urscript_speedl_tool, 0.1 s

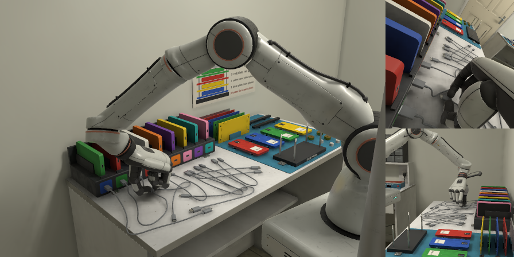R -134 566 999, 0 99 10, 87 -5 49, 0, tips 24 51 155, 26 78 157, 9 61 92, -14 59 81, -30 59 74. Base. Camera 572, -1 34 94, 100 2 0

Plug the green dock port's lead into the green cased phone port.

speedl(in_tool([-0.042, 0.063, -0.051, 0.13, 0.12, -0.70]), a=5)
rq_move(254)
set_thumb([0.005, -0.004, -0.010])
set_index([0.000, 0.000, 0.000])
set_middle([0.000, 0.012, -0.013])
set_ring([0.004, 0.017, -0.016])
set_little([0.000, 0.000, 0.000])
set_base([0.000, 0.000, 0.00])
